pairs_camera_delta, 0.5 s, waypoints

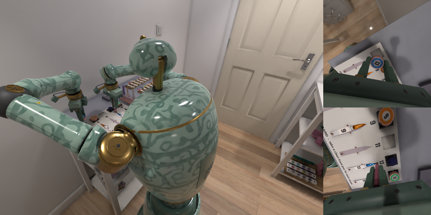R -274 -10 939, -3 81 58, -82 -35 45, 11. L -417 49 835, -3 81 59, -22 -58 79, 36. Base. Camera 625, 3 -81 -59

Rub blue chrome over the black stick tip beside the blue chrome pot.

R: position x=+31 y=+12 z=-18 rotation rx=+0.2 ry=-0.1 rz=+0.1 grip=-11 | L: position x=+0 y=+0 z=+0 grip=-14 | base forward=+0 left=+0 turn_left=+0.0
